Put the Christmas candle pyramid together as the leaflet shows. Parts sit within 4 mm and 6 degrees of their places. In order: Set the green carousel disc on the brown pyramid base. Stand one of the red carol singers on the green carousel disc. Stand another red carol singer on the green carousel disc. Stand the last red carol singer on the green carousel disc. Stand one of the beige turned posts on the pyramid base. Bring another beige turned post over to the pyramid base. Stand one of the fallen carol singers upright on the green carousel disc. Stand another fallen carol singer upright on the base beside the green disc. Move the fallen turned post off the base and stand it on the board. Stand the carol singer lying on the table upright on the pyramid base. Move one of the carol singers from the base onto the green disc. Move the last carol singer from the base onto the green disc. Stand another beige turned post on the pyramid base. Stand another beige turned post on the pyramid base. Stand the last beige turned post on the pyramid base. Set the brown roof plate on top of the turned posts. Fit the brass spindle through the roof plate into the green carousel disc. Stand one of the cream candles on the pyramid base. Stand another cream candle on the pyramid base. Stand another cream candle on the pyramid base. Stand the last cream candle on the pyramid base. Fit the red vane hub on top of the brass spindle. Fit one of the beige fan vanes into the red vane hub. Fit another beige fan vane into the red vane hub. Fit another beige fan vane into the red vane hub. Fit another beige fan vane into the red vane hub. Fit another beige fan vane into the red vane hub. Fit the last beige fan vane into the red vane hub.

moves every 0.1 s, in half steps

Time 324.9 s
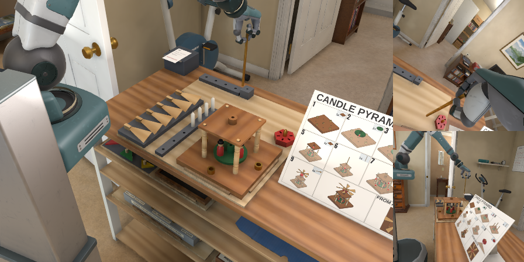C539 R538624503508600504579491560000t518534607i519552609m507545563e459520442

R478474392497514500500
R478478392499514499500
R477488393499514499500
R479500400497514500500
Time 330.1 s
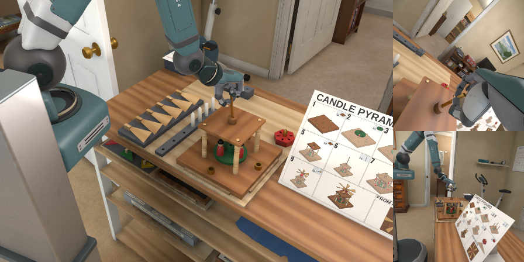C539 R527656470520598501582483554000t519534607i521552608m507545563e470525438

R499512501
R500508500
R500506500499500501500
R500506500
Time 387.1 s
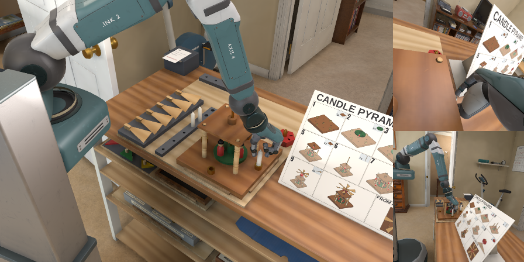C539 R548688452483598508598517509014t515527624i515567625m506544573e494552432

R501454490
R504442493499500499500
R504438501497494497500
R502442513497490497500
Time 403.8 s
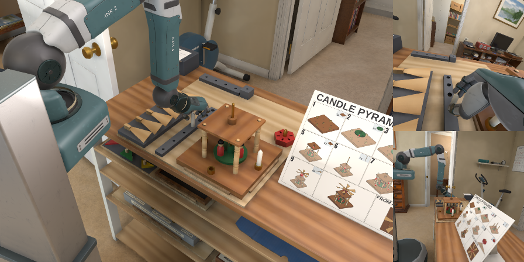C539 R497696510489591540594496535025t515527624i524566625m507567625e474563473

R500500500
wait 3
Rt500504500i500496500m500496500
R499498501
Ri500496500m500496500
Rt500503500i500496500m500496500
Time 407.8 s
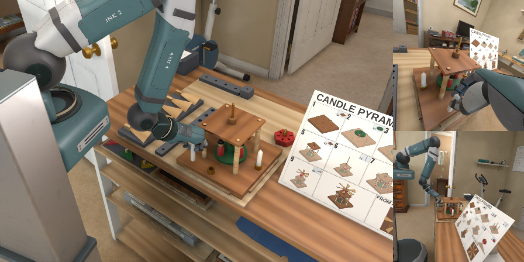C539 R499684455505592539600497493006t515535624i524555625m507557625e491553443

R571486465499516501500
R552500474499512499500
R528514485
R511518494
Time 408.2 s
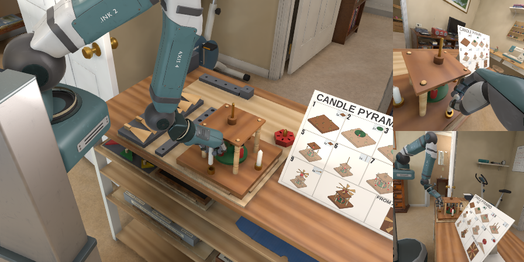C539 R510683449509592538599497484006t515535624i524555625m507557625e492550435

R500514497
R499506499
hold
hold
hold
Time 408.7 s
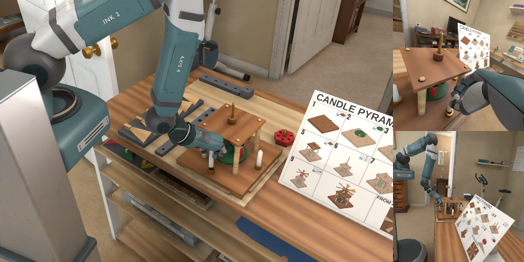C539 R510685449509592538599497484006t515535624i524555625m507557625e493552436

R500500500
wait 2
R501502501493494502500
R503504503487488502500
R501506501
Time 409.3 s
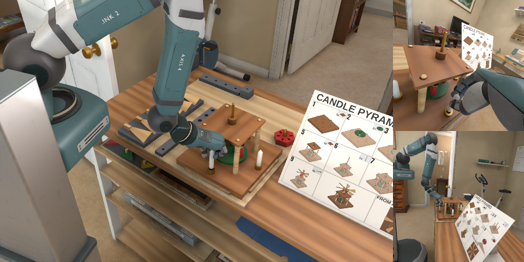C539 R511685449506594534599497489006t515535624i524555625m507557625e492551436

R500506500
R500508500
R500506500500500500500
R500506500
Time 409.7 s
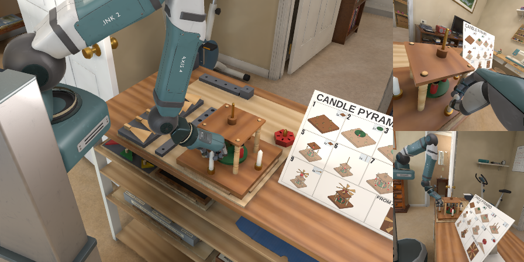C539 R510687449506594533599497489006t515535624i524555625m507557625e493552436

R500504500
R500504500
hold
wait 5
R500504500
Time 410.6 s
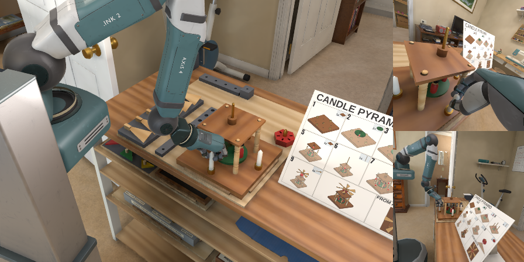C539 R510687449506594533599497489006t515535624i524555625m507557625e493553436

R500506500
hold
hold
hold
hold
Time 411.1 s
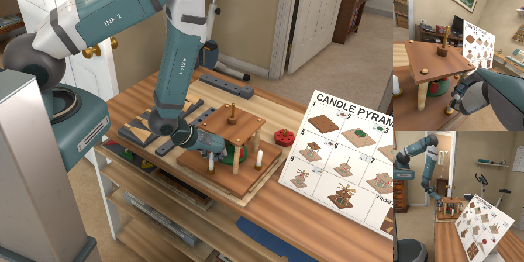C539 R510688449506594533599497489006t515535624i524555625m507557625e494554436

hold
R500508500
R500516500
R500516500
R500512500
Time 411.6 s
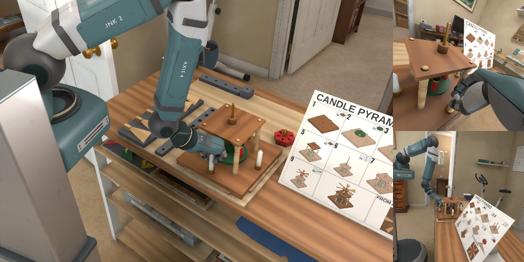C539 R511690449506594533599497489006t515535624i524555625m507557625e495556436

hold
R500504500
hold
hold
Rt500511496i499497499
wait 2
R500500500
hold
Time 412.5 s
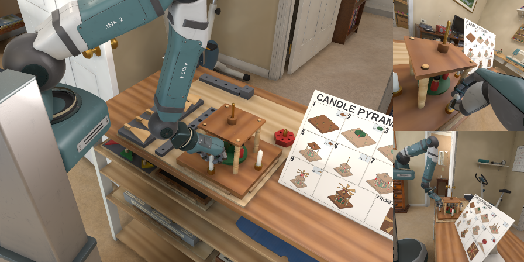C539 R510690449506594533599497489006t516536624i524555625m507558625e495556436

hold
hold
R500500500
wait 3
Rt500508498i499497499m499495498
Rt500502500i500499500m500499500
Rt500499500i500501500m500501500
Rt500497500i500504500m501504500
Rt500495500i500507500m500506500
Rt500491500i501511500m500509500
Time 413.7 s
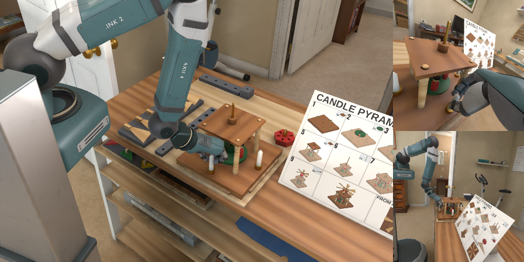C539 R510690449506594533599497489013t515532624i524559625m507561625e495556436

Rt500494500i500508500m499506500
Rt500497500i500504500
hold
hold
R500498500
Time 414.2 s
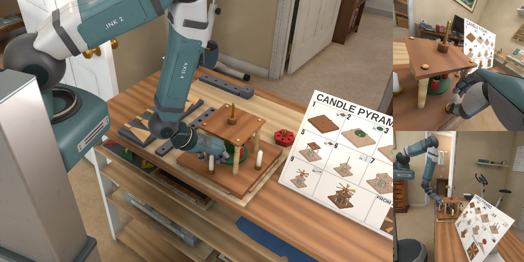C539 R510690449506594533599497489025t515527624i524567625m506567625e495556436

R499490499
R497482500
R494472500
R496466499
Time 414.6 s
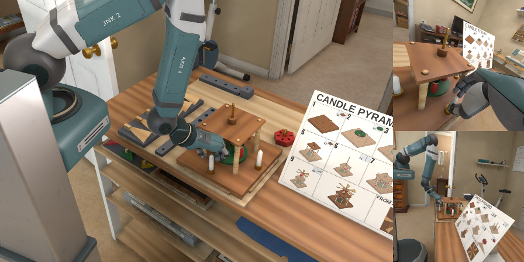C539 R510686449506594533599497489025t515527624i524567625m506567625e493553436

R500458489497500497500
R506450479496500496500
R518436473494500495500
R532428475493498493500
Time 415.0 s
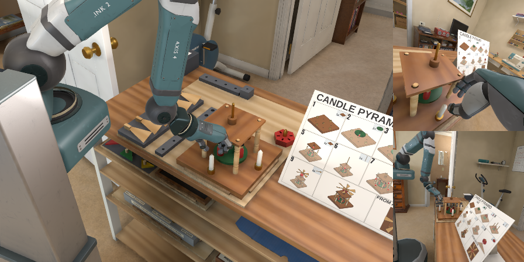C539 R512675445509595530599494489025t515527624i524567625m506567625e488542432

R557430498489492495500
R581442527486484498500
R596456550486480500500
R598468559487480502500
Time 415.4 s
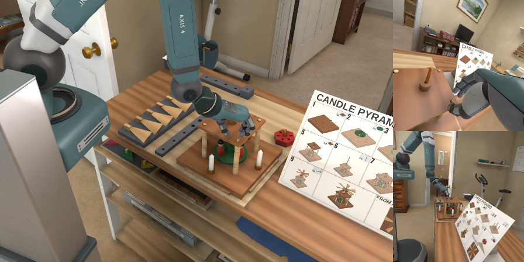C539 R529664450508597522600492501025t515527624i524567625m506567625e479530429

R598480565487478502500
R594492569487478502500
R593504574489478500500
R590514577489478500500
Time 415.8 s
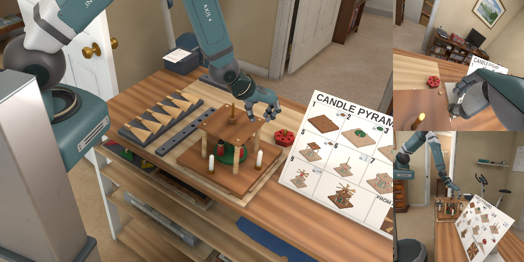C539 R548663464503599514598494517025t515527624i524567625m506567625e480533434

R586526578489478500500
R580534578489478500500
R576544577489478498500
R573554577490480496500
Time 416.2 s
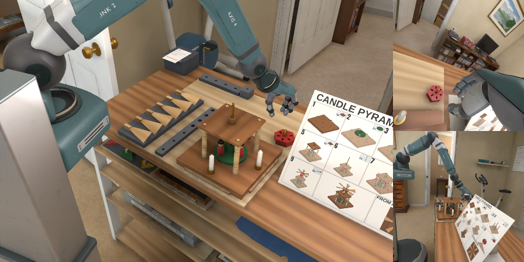C539 R565671480501600506594497533025t515527624i524567625m506567625e488547442

R566566570491482497500
R558576563493484499500
R541580544496490499500
R523576525499494499500
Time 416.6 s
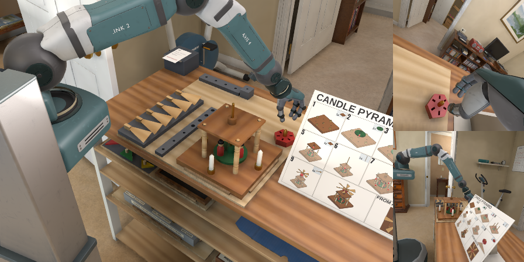C539 R575686491501600501591499542025t515527624i524567625m506567625e494568448

R509554511
R502530504
R500512500
R499506499
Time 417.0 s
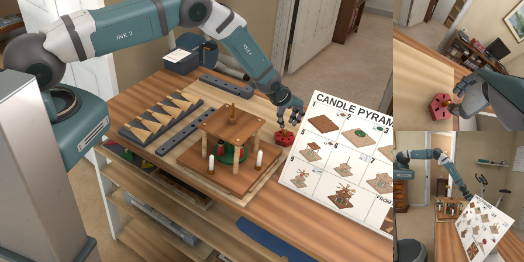C539 R576691492501600501590498543025t515527624i524567625m506567625e496575449

hold
R500502500
hold
hold
hold
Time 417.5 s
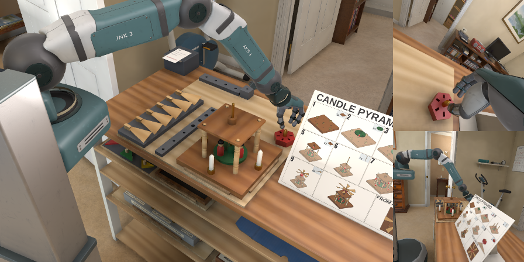C539 R576692492502600501590498543025t515527624i524567625m506567625e496576449

R499516501500498500500
R499534504
R499546504
R499544501
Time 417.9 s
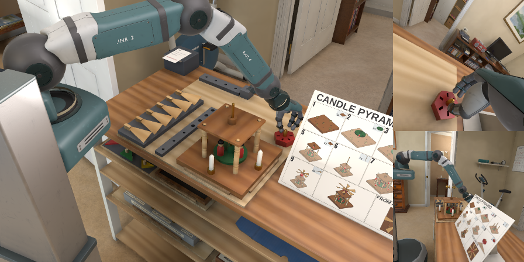C539 R576697492501600501590498543025t515527624i524567625m506567625e496581450

R499528499
R500512500
hold
hold
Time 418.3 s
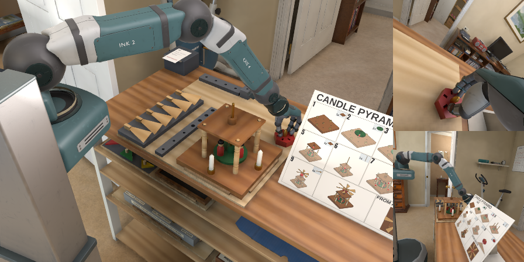C539 R576701492502600501590498543025t515527624i524567625m506567625e497584450

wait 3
Rt500504500i500496500m500496500
R499500499
Rt500504500i500496500m500496500
Rt500503500i500496500m500496500
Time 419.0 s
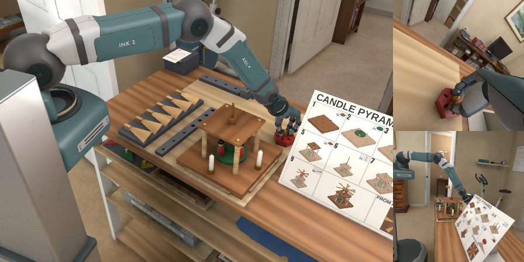C539 R576701492502600501590498543018t516530624i524563625m506563625e497584450

Rt500503500i500496500m500496500
Rt500503500i500495500m500496500
Rt499503500i500495500m500496500
Rt499504500i500495500m500496500
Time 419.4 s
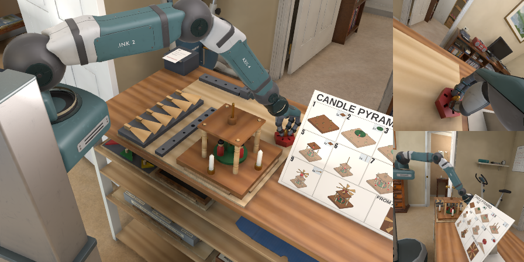C539 R576701492502600501590498543010t516534624i524558625m506559625e497584450

Ri499495500m500495500
Rt500501500i499499500m500499500
Rt501506498i499498499m500498499
Rt501511496i499497498m500497497
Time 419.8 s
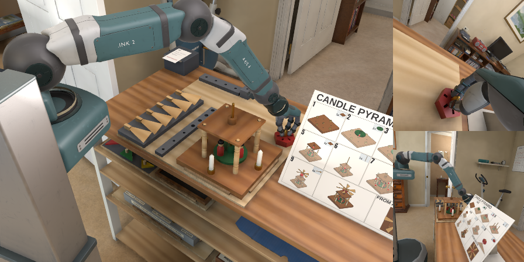C539 R576701492502600501590498543007t515535624i524556626m506557626e497584450

Rt501512496i499495498m500495497
Ri499494498m500494498
Rm500494498
hold
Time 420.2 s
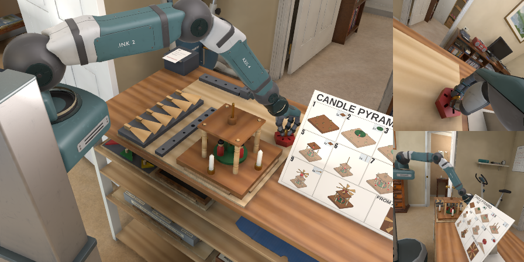C539 R576701492502600501590498543005t515536624i524555625m507557625e497584450

hold
hold
hold
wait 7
R500490500
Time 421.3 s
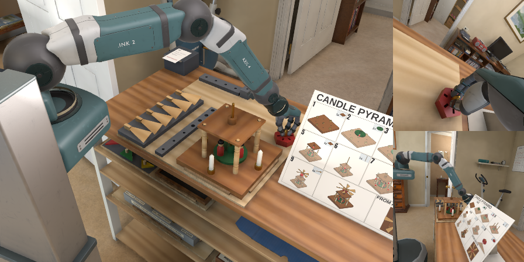C539 R576701492502600501590498543005t515536624i524555625m507557625e497584450

R497476500
R490450496
R480428492
R468408487500498500500
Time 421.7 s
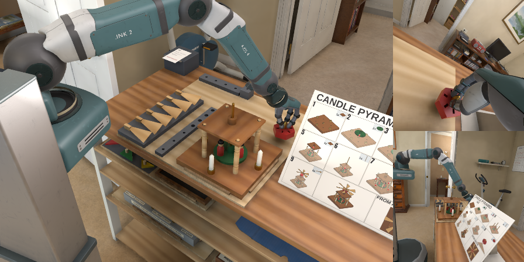C539 R573690491502600501590498543005t515536624i524555625m507557625e496574450

R458400483
R453398483
R449400482499498501500
R447400480
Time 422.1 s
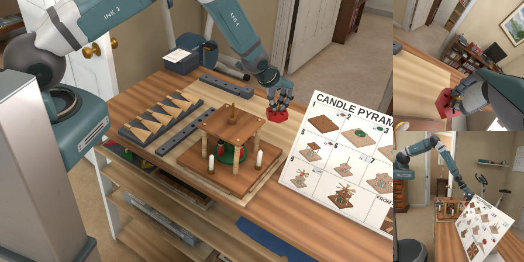C539 R563669487502600501589497545005t515536624i524555625m507557625e489552447

R446402479
R444404478500498500500
R440404476
R437408476499498501500
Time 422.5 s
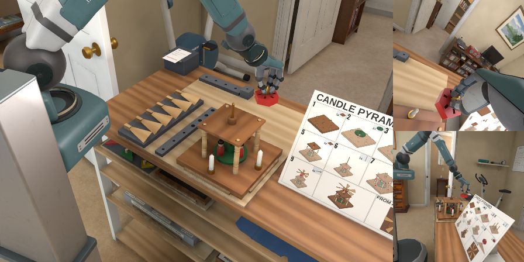C539 R551650483503600501589497546005t515536624i524555625m507557625e477533441

R434412474499498501500
R430430472
R430452472499498501500
R439488478499498501500t501510497m499493497
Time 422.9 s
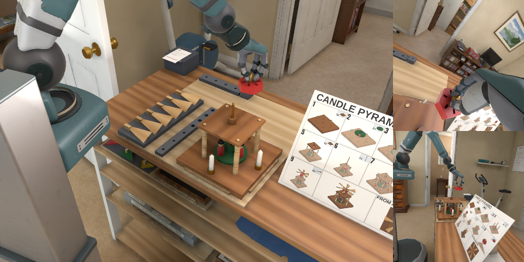C539 R537637477503600500588497547005t515536624i524555625m507557625e462519435

R453516483
R473528491
R491524497
R497516500
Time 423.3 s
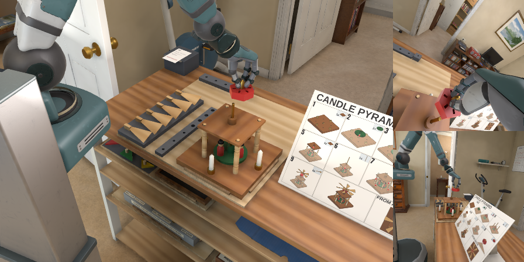C539 R532642475503600500588497547005t516536624i524555625m506556625e461518434

hold
hold
R500500500
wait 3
R496500496
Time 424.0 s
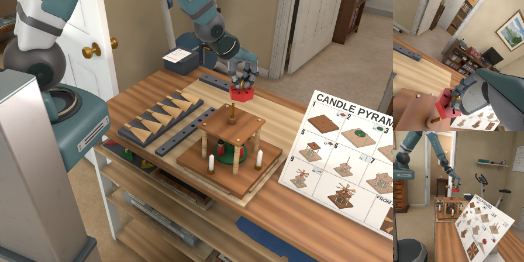C539 R532642475503600500588498547005t516536624i524555625m506556625e462519435

R491502492501500499500
R487504488501502499500
R484506485501502499500
R483506484501502499500
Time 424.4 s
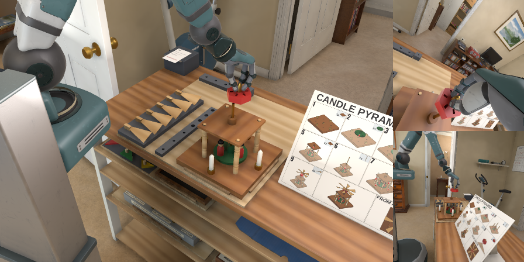C539 R530643473504600501589496546005t516536624i524555625m506556625e461518434

R484506485501502499500
R487506485
R490506488500502500500
R493506493
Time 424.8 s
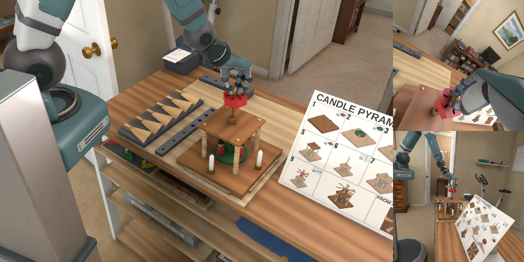C539 R527644470504600502589495545005t516536624i524555625m506556625e460518433

R497506497
R499510499
R500510500
R500508500
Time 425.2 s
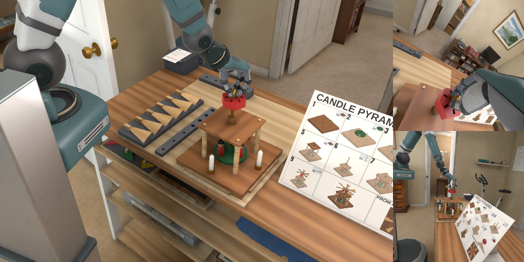C539 R527646470504600502589495545005t516536624i524555625m506557625e461518433

R500508500
hold
hold
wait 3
R499496499
